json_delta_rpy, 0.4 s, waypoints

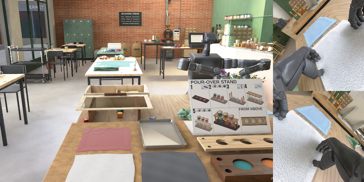R 469 23 818, 3 0 -100, 100 9 3, 36, tips 15 21 124, 21 72 125, 4 72 125, -12 73 122, -28 75 109. L 471 230 818, 2 0 -100, -99 12 -2, 36, tips 15 -21 124, 21 -72 125, 4 -72 125, -13 -73 122, -27 -74 110. Base. Camera 2401 -761 1391, -97 3 -26, 3 100 0

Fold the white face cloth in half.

{"right": {"position": {"x": -0.3, "y": -0.1, "z": -4.1}, "grip": 0.37, "thumb": {"thumb_x": -0.6, "thumb_y": 0.2, "thumb_z": 0.0}, "index": {"index_x": 0.0, "index_y": -0.4, "index_z": 0.0}, "middle": {"middle_x": 0.0, "middle_y": -0.3, "middle_z": 0.0}, "ring": {"ring_x": 0.0, "ring_y": 0.1, "ring_z": 0.0}, "little": {"little_x": 0.1, "little_y": -0.6, "little_z": 0.0}}, "left": {"position": {"x": -0.3, "y": -0.1, "z": -2.8}, "grip": 0.39, "thumb": {"thumb_x": -0.2, "thumb_y": -0.3, "thumb_z": 0.1}, "index": {"index_x": 0.0, "index_y": -0.1, "index_z": 0.0}, "middle": {"middle_x": 0.0, "middle_y": -0.2, "middle_z": 0.1}, "ring": {"ring_x": 0.0, "ring_y": -0.1, "ring_z": 0.0}, "little": {"little_x": 0.1, "little_y": -0.2, "little_z": 0.0}}, "base": {"forward": -0.1, "left": 0.0, "turn_left": 0.0}}
